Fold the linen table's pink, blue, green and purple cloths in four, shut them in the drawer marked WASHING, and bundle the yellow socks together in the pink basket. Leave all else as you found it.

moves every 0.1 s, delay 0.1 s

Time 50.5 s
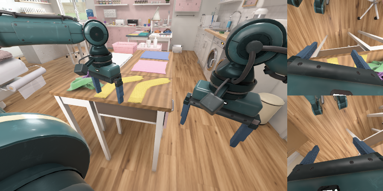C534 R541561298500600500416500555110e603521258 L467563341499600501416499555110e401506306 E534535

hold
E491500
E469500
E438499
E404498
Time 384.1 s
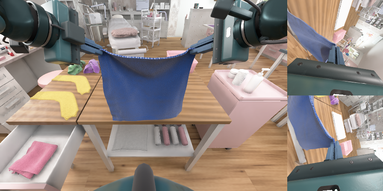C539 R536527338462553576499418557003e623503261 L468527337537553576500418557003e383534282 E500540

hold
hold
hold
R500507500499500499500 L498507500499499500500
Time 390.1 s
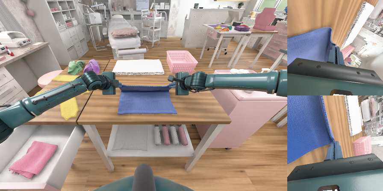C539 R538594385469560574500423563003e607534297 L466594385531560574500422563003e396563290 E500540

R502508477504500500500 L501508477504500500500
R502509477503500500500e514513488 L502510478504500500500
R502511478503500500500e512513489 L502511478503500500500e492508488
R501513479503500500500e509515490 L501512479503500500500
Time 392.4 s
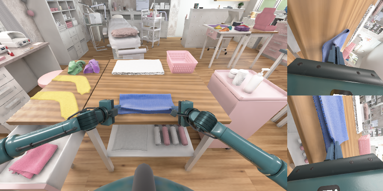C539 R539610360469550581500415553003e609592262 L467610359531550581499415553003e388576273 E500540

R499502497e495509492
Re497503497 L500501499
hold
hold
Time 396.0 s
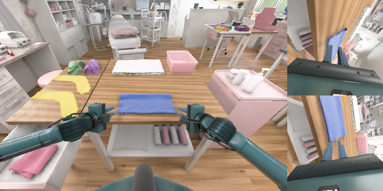C539 R544603347469550581500415553018e613591251 L463603346530550581500415553018e380570265 E500540

R500499500500500500540 L488499493496498503500
R500497501500500500540 L478498488493495505500
R500496501500500500540 L470497483490493508500
R500496501500500500540 L465497481488492509500
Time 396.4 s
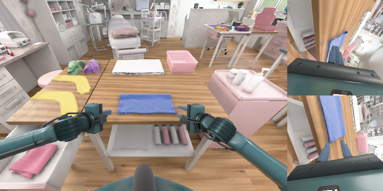C539 R544602347469550581500415553044e614591251 L456602343524558578501419559000e377565262 E500540

R500496501500500500540 L463498479487491510500
R500496501500500500540 L462499478487491510500
R500496501500500500533 L462499478487491510500
R500496501 L462500478487491509500
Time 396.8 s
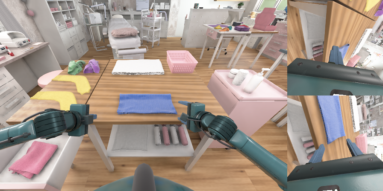C539 R544600348469550581500415553080e614591252 L440601333505573568503432573000e372556257 E500540

R500496501 L461500477487491509500
R500496501 L460501476487492510500
R500496501 L460501476486493509500
R500496501 L459502476485495508500
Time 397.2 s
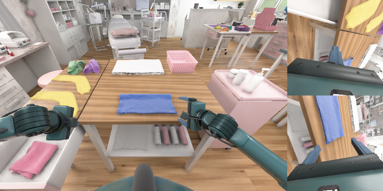C539 R544599348469550581500415553100e614590253 L423601323486584552501448585000e369549250 E500540

R500496501 L457503476484497508500
R500496501 L456506475484498508500
R500496501 L456508474484498507500
R500496501 L456511473483498507500
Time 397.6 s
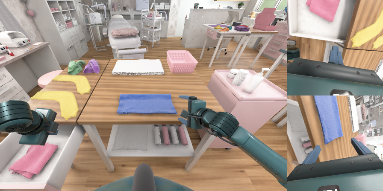C539 R544597348469550581500415553100e614590254 L405603312475592530502469595000e367541241 E500540

R500496501 L457512472483498507500
R500496502 L459514472484498506500
R500496501 L463515471485498506500
R500496501 L467517469489499505500
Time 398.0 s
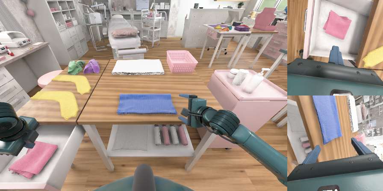C539 R544595349469550581500415553100e614589255 L387609300466594507500493600000e367536235 E500540

R500496501 L470520467
R500496501 L477528472
R500496501 L489539483
R500497501 L497541493
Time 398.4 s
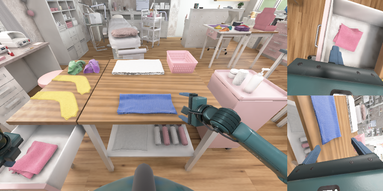C539 R544594349469550581500415553100e614589257 L376619288463593500500500600000e367531230 E500540

R500498501 L500533497
L501519499
L501508500
R500500500
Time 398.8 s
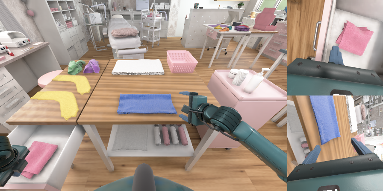C539 R544593349469550581500415553100e614589257 L376631286463593500500500600000e367536233 E500540

hold
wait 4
L500500501
hold
hold
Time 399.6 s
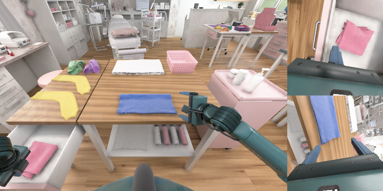C539 R544593349469550581500415553100e614589257 L376631286463593500500500600000e367536233 E500540

hold
L500500499
L500500496
L500500494
L500500494
L500500494
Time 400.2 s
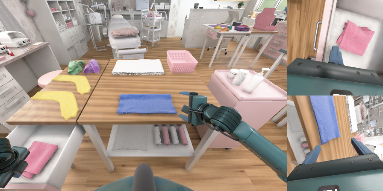C539 R544593349469550581500415553100e614589257 L376631285463593500500500600000e367535232 E500540

L500499494
L500499494
L500500494
L500500494
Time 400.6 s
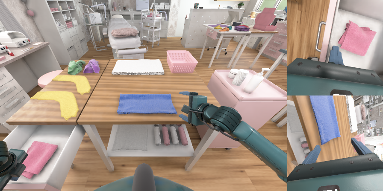C539 R544593349469550581500415553100e614589257 L376631282463593500500500600000e367533231 E500540

L500500494
L499500494e500500494
L499500492499499500500e500499494
L499500492
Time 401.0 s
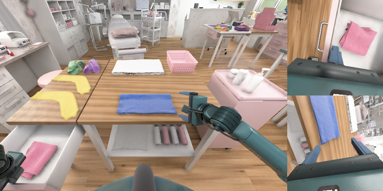C539 R544593349469550581500415553100e614589257 L376631280463593501500499600000e367532229 E500540

L499500491
L499500492
L499500492
L499500492
